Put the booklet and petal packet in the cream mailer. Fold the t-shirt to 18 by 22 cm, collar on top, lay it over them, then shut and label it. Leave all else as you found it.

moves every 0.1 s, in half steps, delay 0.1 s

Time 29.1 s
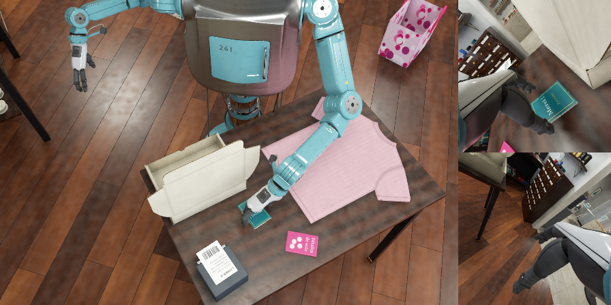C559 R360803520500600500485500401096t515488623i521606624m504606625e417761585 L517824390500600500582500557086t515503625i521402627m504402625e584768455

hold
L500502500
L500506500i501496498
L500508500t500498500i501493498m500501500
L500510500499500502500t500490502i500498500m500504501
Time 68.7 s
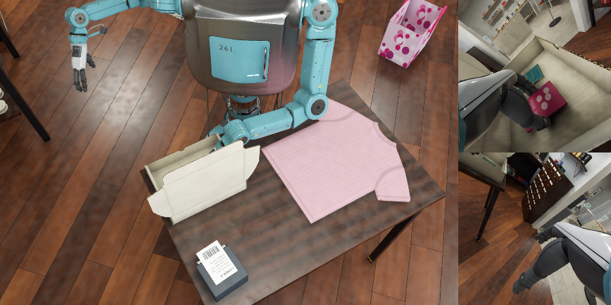C559 R360803520500600500485500401096t515488623i521606624m504606625e417761585 L475829428499600500587501549064t515492625i521413626m504412625e562784471

L500510500
L500500500t502484499i499510499
L502500499
hold
hold
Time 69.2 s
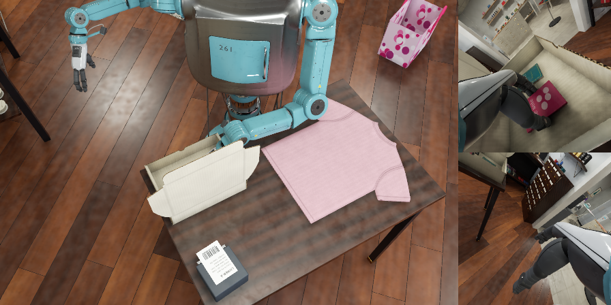C559 R360803520500600500485500401096t515488623i521606624m504606625e417761585 L475829428499600500587501549064t516492625i521413625m504412625e562784471

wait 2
Lt500488499i500508500m501504500
Lt500496500i500503500m500501500
L500498500t500501500i500499500m500499500
Lt500501500i500498500m500499500
Lt500501500i500498500m500498500
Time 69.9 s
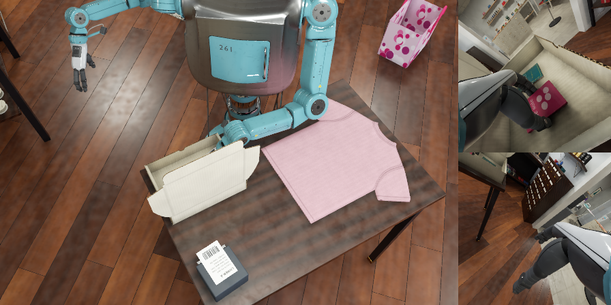C559 R360803520500600500485500401096t515488623i521606624m504606625e417761585 L475829428499600500587501549067t516494624i521412625m504411625e562784471

Lt500502500i500498500m500497500
Lt500506500i500495500m500494500
Lt500506500m500495500
Lm500497500
hold
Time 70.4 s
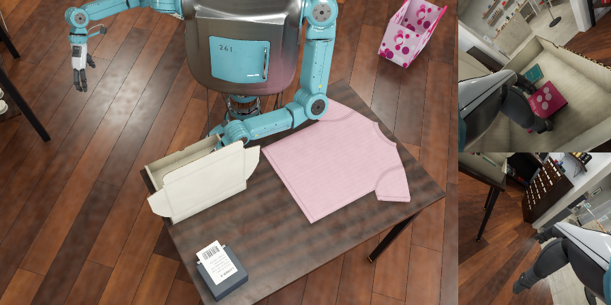C559 R360803520500600500485500401096t515488623i521606624m504606625e417761585 L475829428499600500587501549079t516500624i521406625m504405625e562784471

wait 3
L500494500
L500486500
L500472500
L500458500m500501500
L500446500499498498500
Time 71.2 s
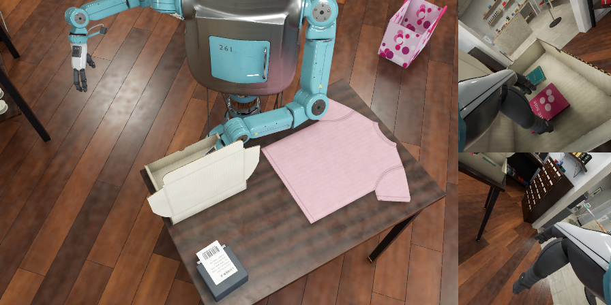C559 R360803520500600500485500401096t515488623i521606624m504606625e417761585 L475825428499600500587501549080t515500624i521406625m504405625e562784470

L503436503t500497500i500503500m500503500
L514428506499496498500m500501500
L528428513499492498500t500492501i500506501m500502500
L540444518501490498500t499496500i500504500m500505500
L549462520502488499500t500497500m500502500
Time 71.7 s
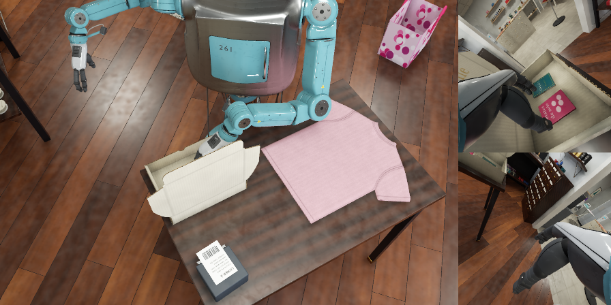C559 R360803520500600500485500401096t515488623i521606624m504606625e417761585 L479807430500600499585501553072t516496625i521410626m504408625e564782467

L558478524502486499500t500494500i500504500m500503500
L568486527500484500500t500498500m500504500
L574490529499484498500t500497500i500505500m500505500
L578492528499484498500t500498500i500504500m500505500
L578496527502484499500t500497500i500504500m500505500
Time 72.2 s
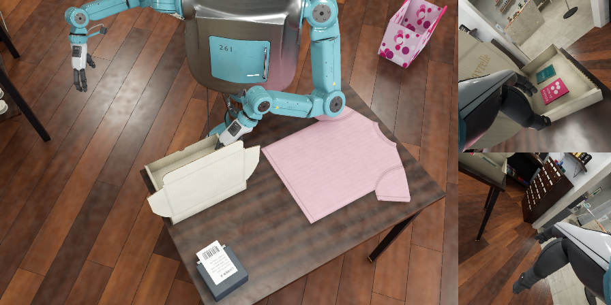C559 R360803520500600500485500401096t515488623i521606624m504606625e417761585 L497802437500600499577501564061t515491625i521416626m504414625e576784472

L575500523502482499500i500505500m500505500
L574500519501480498500t500497500m500505500
L575500515499480498500t500497500i500505500m500505500
L573500511500480500500t500497500m500505500
L571502508500482500500t500497500i500504500m500504500
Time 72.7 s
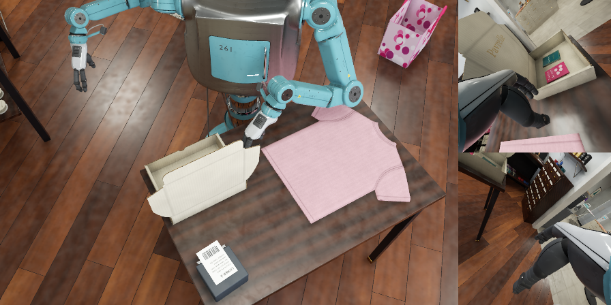C559 R360803520500600500485500401096t515488623i521606624m504606625e417761585 L517801443500600499564501576050t515487625i521423626m504422625e593784482

L559502505500484500500t500496500m500503500
L548500501500488500500t500495500
L534500501502492499500t500499500i500502500
L521500501501496498500t500494499i500504499m500503499
L508500500499498498500t500498500i501500500m500501500
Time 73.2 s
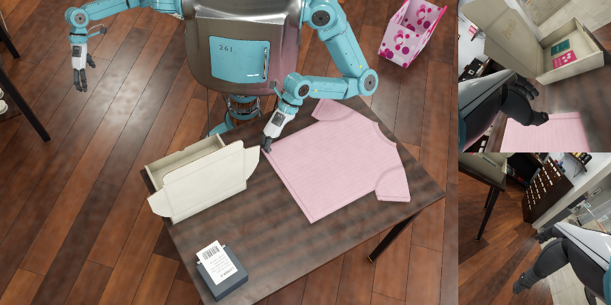C559 R360803520500600500485500401096t515488623i521606624m504606625e417761585 L530801444500600500555500583042t515483625i521426626m504425625e606780490

hold
hold
Li500499500m500499500
B500500501
B499502507
B498506518
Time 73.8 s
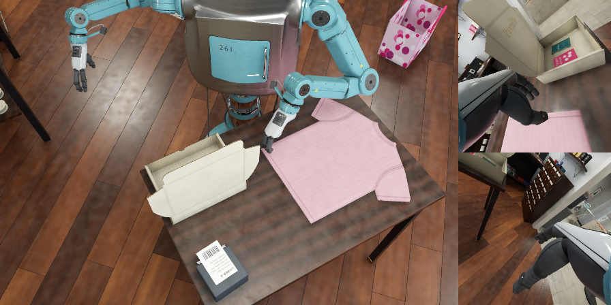C559 R360803519500600500485500401096t515488623i521606624m504606625e417761585 L531801444501600499555500584040t515481625i521426625m504426625e606780490

B497511531
B496516543
B495519554
B493521563
B492523569
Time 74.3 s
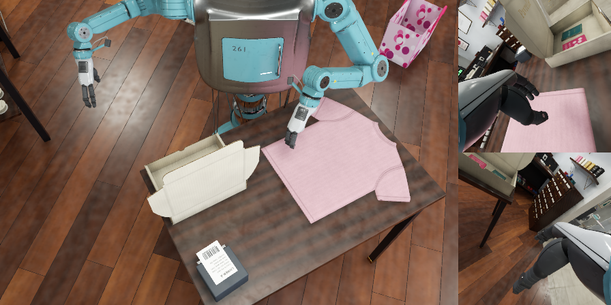C559 R371803498500600500501500400096t515488623i521606624m504606625e418761574 L552801449501600499541500591040t515481625i521426625m504426625e618780505

B492525573
B492526575
B492526575
B492524572
B492522566
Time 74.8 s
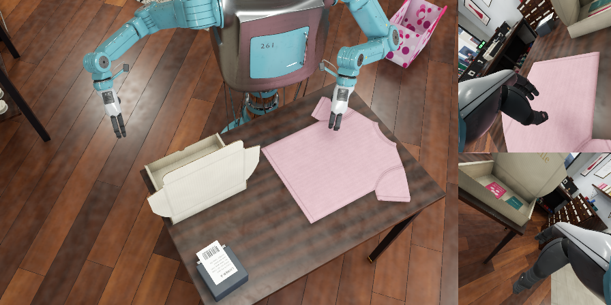C559 R400803465500600500528500404096t515488623i521606624m504606625e424761551 L587801468501600500514500599040t515481625i521426625m504426625e635780539

B493520559
B495517550
B496513539
B498509526
B499505513
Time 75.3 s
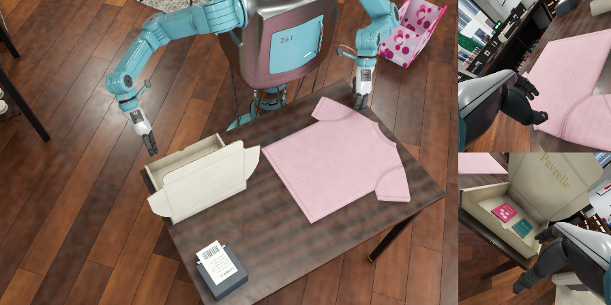C559 R425803448500600500546500411096t515488623i521606624m504606625e432761535 L608801487501600500495500600040t515481625i521426625m504426625e641780568

hold
hold
hold
hold
hold
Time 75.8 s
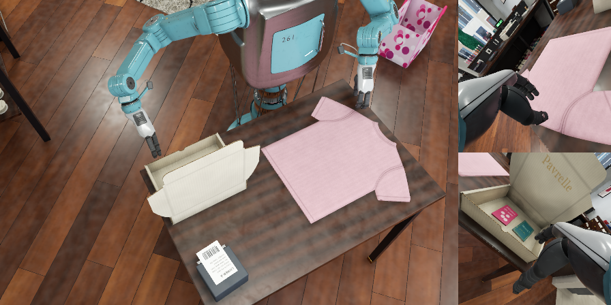C559 R426803447500600500547500412096t515488623i521606624m504606625e433761534 L609801488501600500494500600040t515481625i521426625m504426625e641780571

R502500499
R505500496500502500500t500501500 L501500498
R511500493500506500500i500499500m500499500 L502500493
R516500491500508500500t500502501i500498501m500498500 L504500491
R520502488500510500500 L504502491
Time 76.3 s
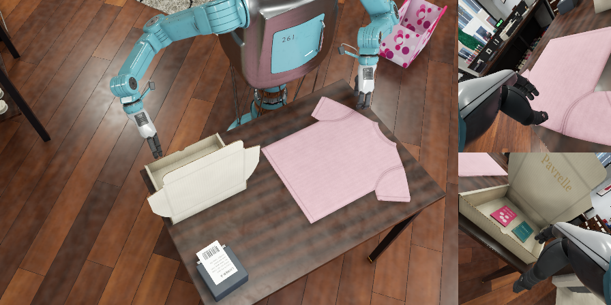C559 R428803446500600500545500411096t515489623i521605624m504606625e434761534 L609801487501600500494500600040t515481625i521426625m504426625e642780570

R525502487500512500500t500502501i500498501m500497500 L505502486
R533502483500516500500 L508502483
R538502481500518500500t500504501i500496501m500498500 L509502481
R544502480500522500500t500504501i500498500 L510502476
R551502480500524500500t500513503i500494502m500496501 L510502475
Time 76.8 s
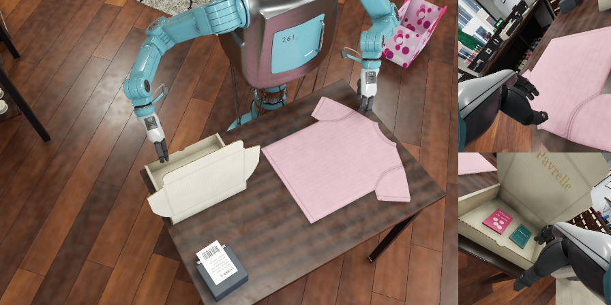C559 R436804442500600501532501405094t515492624i521601626m504603625e436764534 L611802483501600500494500600040t515481625i521426625m504426625e642780568

R559504480500526500500t500503500i500498500m500495500 L511502472
R565504480500528500500t500502499i500496500 L512502470
R569504481500530500500t500497498i500499499m500496499 L514502467
R572504482498532501500t500500499i500499499m500495500 L516504467
R573506486498530501500t500503499i500497499m500495500 L515504465
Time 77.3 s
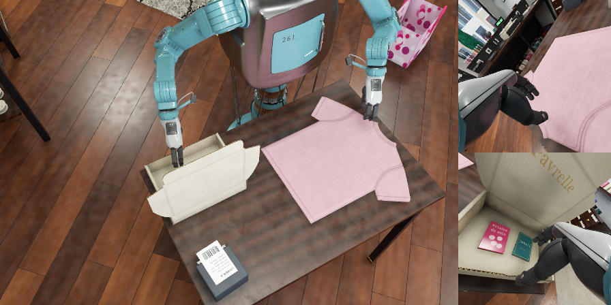C559 R453805437499600501507501400084t515498625i521596626m504597625e441772530 L614803475501600500494500600040t515481625i521426625m504426625e642781561

R574504490499528498500t500505500i500496500m500495500 L515502465
R576504496499526498500t500505500i500495500m500495500 L514502467
R579506499500526500500t500506500i500494500m500495500 L514502467
R583506500500524500500t500506500m500495500 L513504465
R583508502500522500500t500505500i500495500m500495500e543528468 L515504465
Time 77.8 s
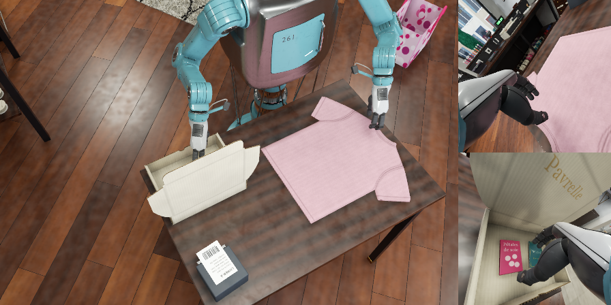C559 R473806435500600500481500402069t515504624i521589625m504589625e455784524 L618803466501600500494500600040t515481625i521426625m504426625e641780555

R584510504502522499500t500502500i500498500m500499500e532522464 L515504465
R584508510500522500500t500510500i500493500m500497500e529518463 L514502467
R583506515500520500500t500502500i500498500e533516468 L514502467498500501500
R581508517500514500500t500505500i500495500m500495500e528514467 L516504467
R581514522i500497500m500495500e532512479 L515502465
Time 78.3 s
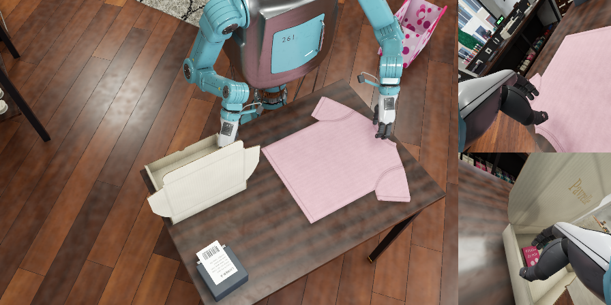C559 R496808437500600500463500407056t515512624i521583625m504584625e465791516 L622804457500600500494500600040t515481625i521426625m504426625e641779548

R582518525t500507500i500495500m500498500e531512485 L513502465
R582520527502496499500t500501500i500498500m500498500e535510492 L513502465
R580522526t500504500i500497500m500498500e541510499 L516504467
R576520521t500513498i500490499m500494499e546510500 L516502467
R573516515500496500500t500502500i500497500m500496500 L513504465
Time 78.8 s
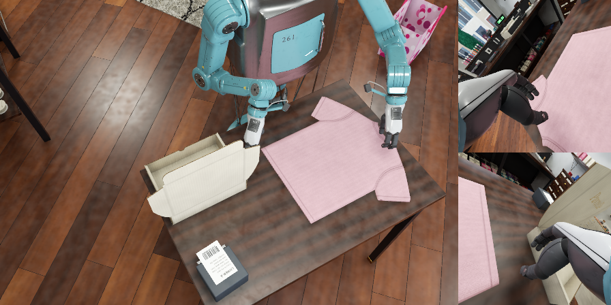C559 R517813444500600500462500407047t515516624i521578625m504580625e475794512 L626805448500600500494500600040t515481625i521426625m504426625e640777541

R573512503t500505500i500496500 L513502465
R576510490499494498500t500495501i500502501m500499501 L513502465
R578510475i500501500m500499500 L516504467
R579508462500494500500t500498500i500501500m500498500 L516504467
R571504450 L513504465
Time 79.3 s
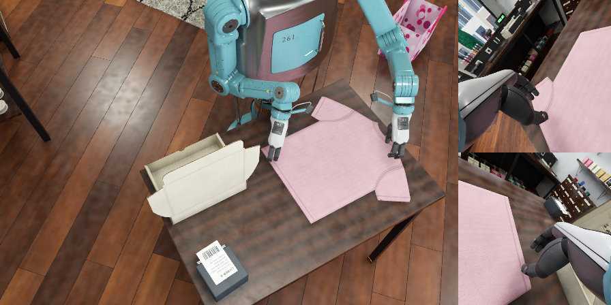C559 R537816442500600500466500406041t515519624i521574625m504576625e489795508 L630806439500600500494500600040t515481625i521426625m504426625e639775533

R561502442e553494442 L515502465
R549498435501506498500e540488427 L513502465
R539494429499516498500e535482414 L513502465
R535490424499522498500e539474415 L513502465
R535488424499522498500e542468418 L516504467
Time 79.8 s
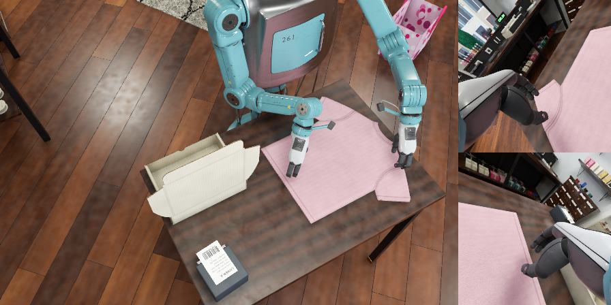C559 R551816425499600500460500408040t515520624i521574625m504574625e503793490 L634807429500600500494500600040t515481625i521426625m504426625e638771525

R536486426499522498500e545460423 L516502467
R532486429500522500500e545456428 L514504467
R532486433500524500500e543450430 L514504467
R531486440498526501500e540444433 L514502467
R527488447498528501500e538442442 L512502470
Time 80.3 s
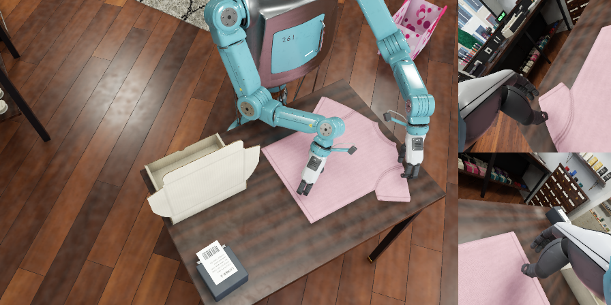C559 R560813406499600501441500419040t515520624i521574625m504574625e516782470 L638808421500600500494500600040t515481625i521426625m504426625e635767517

R522488452498526499500e539442452 L512502474
R518490460499522498500e535444461 L510502476
R517490464500518500500e533446468 L509500479
R515492471498516501500e532450475 L506502484
R512492476498514501500e528454482 L506500486
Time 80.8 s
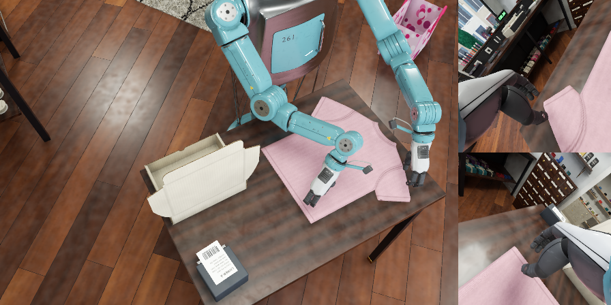C559 R565810395499600500426499433040t515520624i521574625m504574625e526766458 L640808414500600499494501600040t515481625i521426625m504426625e633761510

R509492481500510500500e523460485 L507500488
R506496486500508500500e520466488 L504500491
R506498490499506498500e512476492 L500502494
R503498495e506486492 L501500496
R501498498500502500500 L501500498
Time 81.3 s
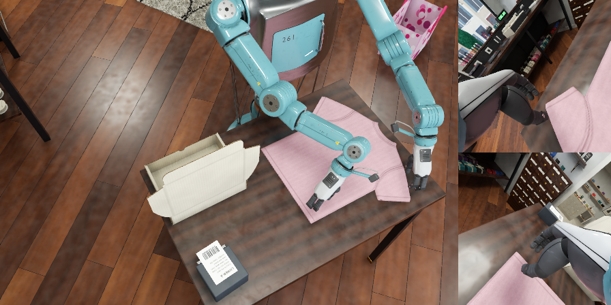C559 R568809391499600500420499440040t515520624i521574625m504574625e532756454 L641809412500600499494501600040t515481625i521426625m504426625e631758507

hold
hold
hold
R498502501
R498512501e501518504 L500512500e498516501
R500530500e504542505 L500530500e496540499
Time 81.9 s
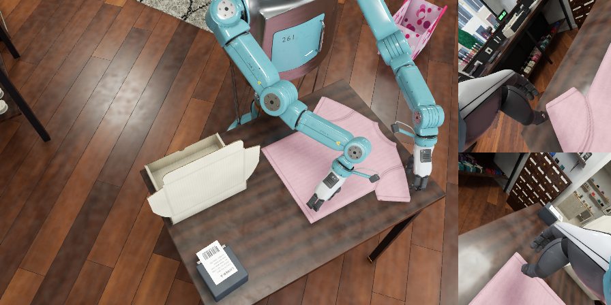C559 R568809391499600500420499440040t515520624i521574625m504574625e532755453 L641809411500600499494501600040t515481625i521426625m504426625e631758507

R502546499e506560507 L500548500501500502500e496560499
R502554499e508566506 L499554498e496564499
R500552500e506564509 L499552498e496562499
R500544500e506562509 L500542500e498560501
R500528500e506562507 L500528500e502560501
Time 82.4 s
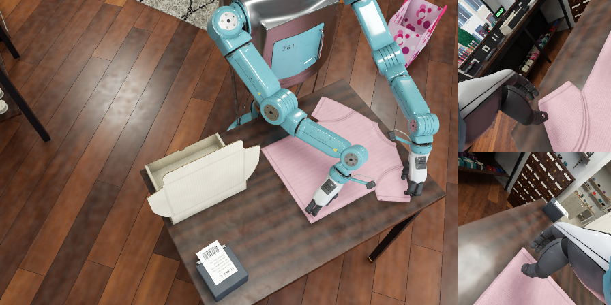C559 R568820391499600500420499440040t515520624i521574625m504574625e534769455 L641820411499600499494501600040t515481625i521426625m504426625e630771506

Re506544507 Le502542501
L502500499
hold
L499500502
R500502500
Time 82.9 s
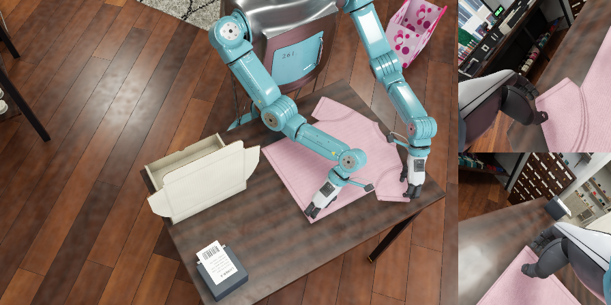C559 R567823391499600499420499440040t515520624i521574625m504574625e535778456 L642823411500600499494501600040t515481625i521426625m504426625e630780506

hold
R500504500 L500504500
R500508500 L500508500499500498500
R499512498e495498495 L499514498
R499516498e492498494 L499516498
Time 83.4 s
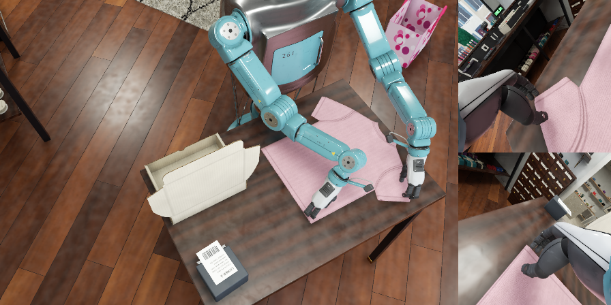C559 R567824391499600500420499440040t515520624i521574625m504574625e535778456 L641824411500600499494501600040t515481625i521426625m504426625e630780506

R497516497e494498493 L499516498
R499516498e495498495 L498516499500498500500
R499514498e496498495 L498514499
R500510500e497498497 L500512500
R500506500
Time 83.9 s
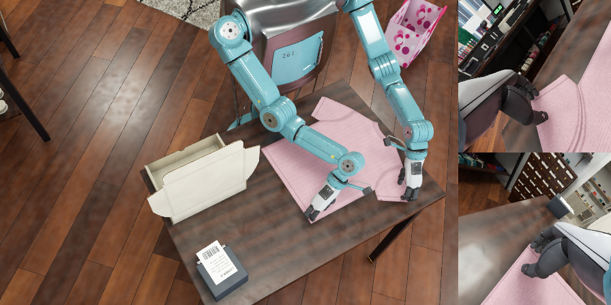C559 R567828390499600499420499440040t515520624i521574625m504574625e534777455 L641828411500600499493501600040t515481625i521426625m504426625e629780506

hold
hold
hold
L500502500
R498504501 L498504501500502500500
R498506501 L498506499
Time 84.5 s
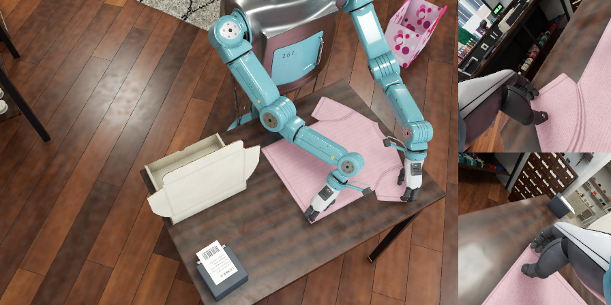C559 R567829390499600500420499440040t515520624i521574625m504574625e533777455 L641829411500600499493501600040t515481625i521426625m504426625e629780506

R499506498 L499506498
R500508500 L500508500
R500508500 L500510500t500500499
hold
hold
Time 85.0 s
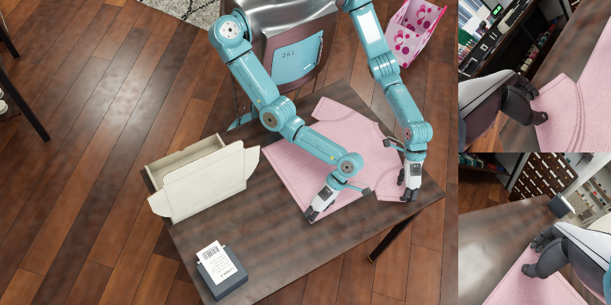C559 R567830390499600499420499440040t515519624i521574625m504574625e533777455 L641830411501600499494501600040t515481624i521426625m504426625e628780506

Lt500499500
R498508501500500500500
Lt500497500i500502500
Lt501493500i500504500m500502500
Lt501490499i500506499m500503500
Rt500500501m500501501
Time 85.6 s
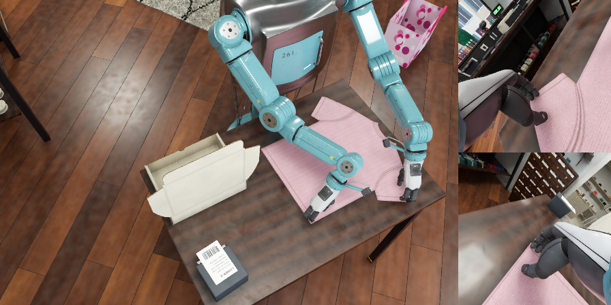C559 R567830390500600499420499440040t515519624i521574625m504574625e533777455 L641830411500600499494501600037t515479624i521428625m504427625e628780506

Lt500495500m500503500
Lt500499500i500501500
R500510500t500502500i500499500m500499500 L501508502t500498500i500502500m500503500
R502510501t501511498i500493499m500496499 L501510504t500495499i500504500m500503500
R503508503t502521495i500487497m500493498 L502510506t501491498i500507499m500504499
R503508503t503531490i500481495m500490497 L502510506t501486497i499509498m500505499
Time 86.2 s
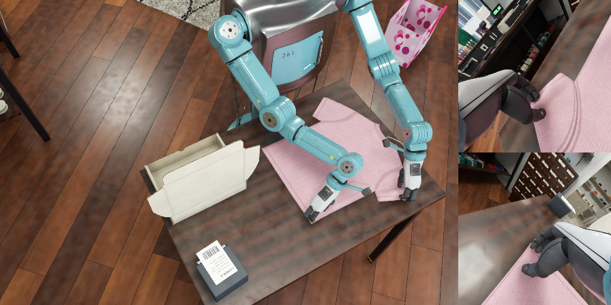C559 R567829390500600499420499440037t515521625i521573625m504573625e533777455 L641830411501600499494501600026t515473623i521433624m504431625e628780506

R503506503t503528490i499483495m500489497 L500510506t502482495i499512497m500507498
R503504503t502517494 L500508506i499510497m500506498
R504504505i499491497m500494499 L500508508t501487495i500510497m500507498
R505504503t501509497i500491498m500496500 L502508508t501492497i500507498m500504500
R505506503t501509496i500489497m500496500 L502508508t501489496i500510497m500504500
